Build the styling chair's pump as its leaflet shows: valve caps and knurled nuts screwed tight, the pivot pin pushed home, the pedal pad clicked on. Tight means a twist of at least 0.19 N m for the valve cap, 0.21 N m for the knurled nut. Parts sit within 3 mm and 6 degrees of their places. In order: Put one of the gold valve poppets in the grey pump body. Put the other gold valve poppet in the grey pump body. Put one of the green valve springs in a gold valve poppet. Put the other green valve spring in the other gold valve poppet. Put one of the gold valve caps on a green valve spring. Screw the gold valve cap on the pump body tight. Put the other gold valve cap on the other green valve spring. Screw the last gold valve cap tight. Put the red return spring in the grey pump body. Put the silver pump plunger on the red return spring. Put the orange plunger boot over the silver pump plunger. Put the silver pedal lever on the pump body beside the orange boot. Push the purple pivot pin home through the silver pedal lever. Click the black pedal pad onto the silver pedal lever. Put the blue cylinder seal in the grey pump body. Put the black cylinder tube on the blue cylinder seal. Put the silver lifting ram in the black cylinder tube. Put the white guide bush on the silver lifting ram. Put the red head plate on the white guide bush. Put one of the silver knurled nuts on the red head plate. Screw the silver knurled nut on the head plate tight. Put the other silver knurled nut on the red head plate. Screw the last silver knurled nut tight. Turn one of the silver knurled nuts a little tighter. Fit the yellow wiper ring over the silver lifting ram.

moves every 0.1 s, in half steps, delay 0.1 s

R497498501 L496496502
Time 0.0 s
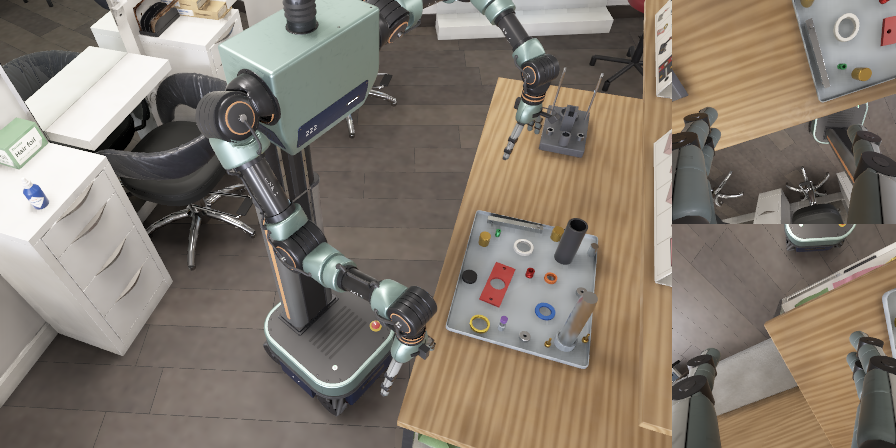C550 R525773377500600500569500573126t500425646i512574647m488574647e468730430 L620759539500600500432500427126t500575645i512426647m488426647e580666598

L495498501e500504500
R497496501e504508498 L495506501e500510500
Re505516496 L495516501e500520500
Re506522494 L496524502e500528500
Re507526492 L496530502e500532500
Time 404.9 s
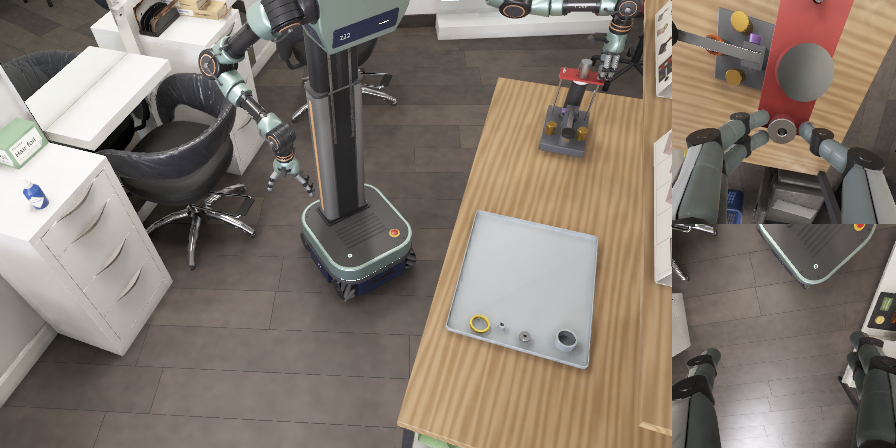C550 R444827567500600500599500483126t500425646i512574647m488574647e395732618 L706763622500600500506500600030t500525646i512477647m488477647e632711651

L495498501500388500500t500495500i500505500m500505500
L497498501500406500500t500495500i500505500m500505500
L497498501500452500500t500495500i500505500m500501500
L497496501500486500500t500498500i500501500m500501500
Lt500495498i500504499m500504499
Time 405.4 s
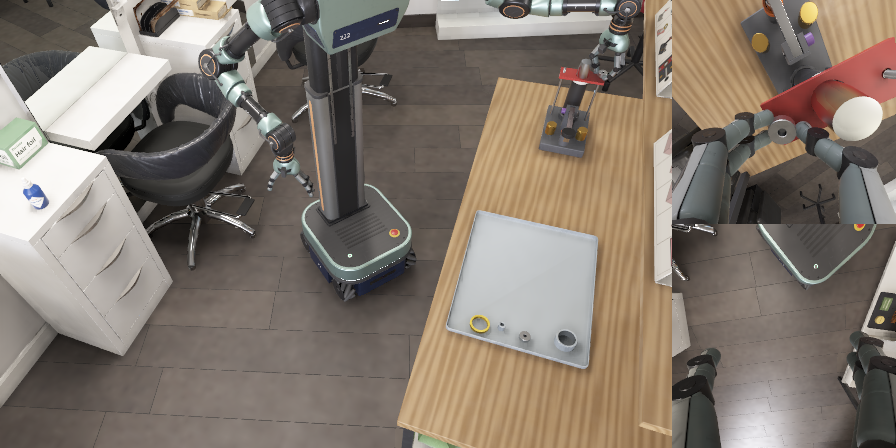C550 R444827567500600500599500483126t500425646i512574647m488574647e395732618 L705763622499600500438499579020t500519646i512482647m488481647e632711651

Lt500491496i500507497m500508497
L497498501498522499500t500489495i500509496m500509496
L499496502498564499500t500490496m500508497
L499496502500598500500t500492497i500507498m500507498
L499496502501612498500
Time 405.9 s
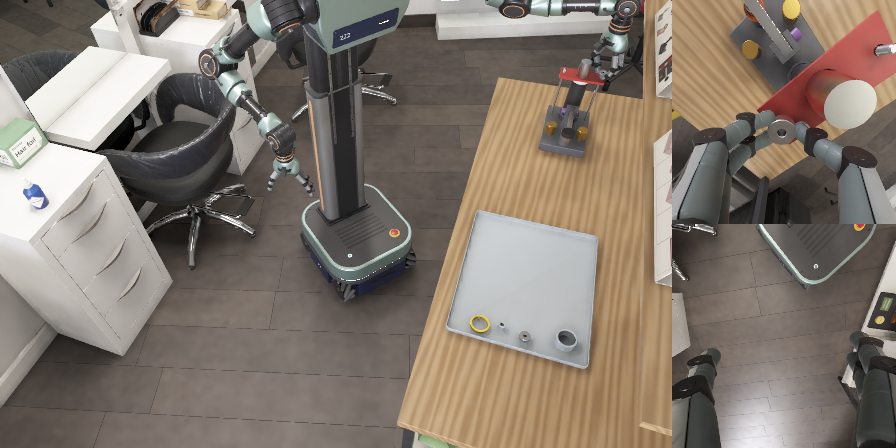C550 R444827567500600500599500483126t500425646i512574647m488574647e395732618 L706763622499600500465500594017t500518645i512483646m488483646e632711652

L499496502501612498500t500490497i500508498m500508498
L500496500500614500500t500489496m500509498
L500496500500616500500t500488495i500509497m500510497
L498496499500614500500
L498496499500604500500t500491497i500507498m500507498
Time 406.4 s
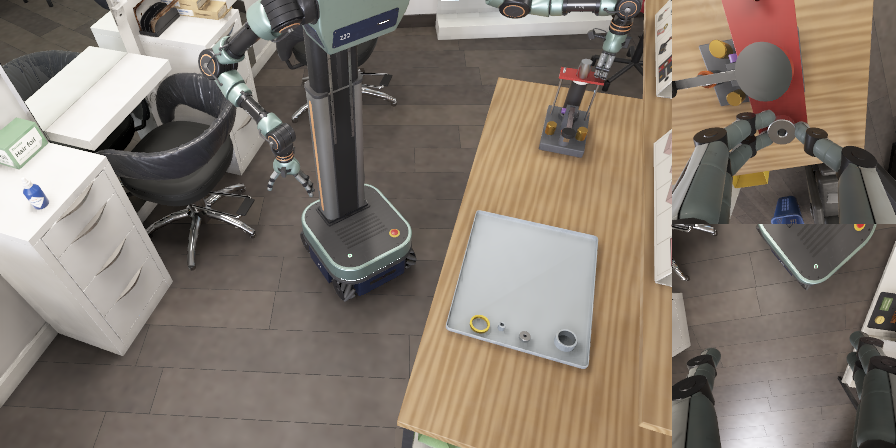C550 R444827567500600500599500483126t500425646i512574647m488574647e395732618 L706763622500600500565500576017t500518645i512483646m488483646e632711651

L498496499500566500500t500497499i500502499m500502499
L497496501500520500500t500501500i500499500m500499500
L497496501500460500500t500502500i500498500m500498500
L496496502500412500500t500503500i500497500m500497500
L495498501500390500500t500504500i500496500m500496500
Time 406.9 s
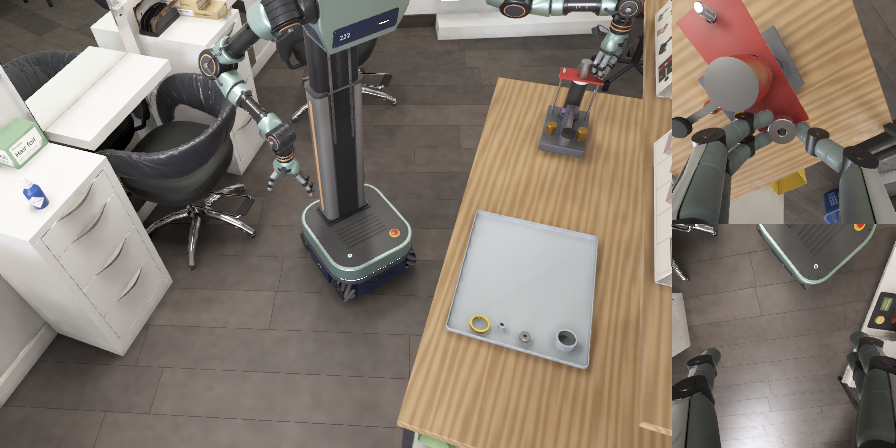C550 R444827567500600500599500483126t500425646i512574647m488574647e395732618 L706763622500600500577500564021t500520645i512481647m488481647e632710651

L494498503500388500500t500504500i500496500m500496500
L496498502500386500500m500497500
L496496502500384500500t500499500i500502500m500502500
L496496500500388500500t500495500i500505500m500505500
L495498501500388500500
